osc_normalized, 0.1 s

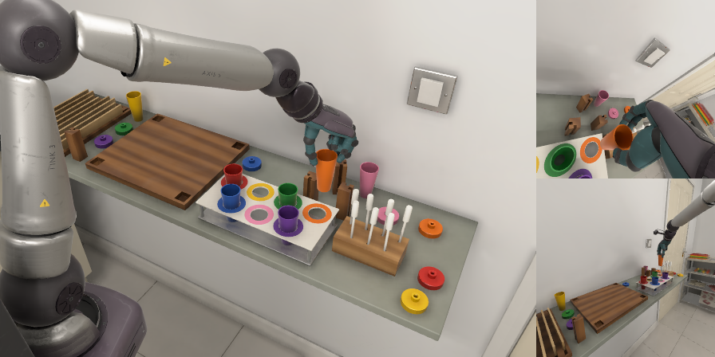R 465 -364 210, 0 0 -100, 54 -84 0, 36, tips 15 19 124, 24 70 125, 6 70 125, -10 41 56, -22 41 51. Base. Camera -289 -422 762, 76 18 -63, 23 -97 -1

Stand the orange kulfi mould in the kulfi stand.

[0.007, -0.001, -0.076, 0.000, 0.000, 0.000, 0.56, 0.000, 0.000, 0.000, 0.000, 0.000, 0.000, 0.000, 0.000, 0.000, 0.000, 0.000, 0.000, 0.000, 0.000, 0.000, 0.000, 0.000, 0.000]
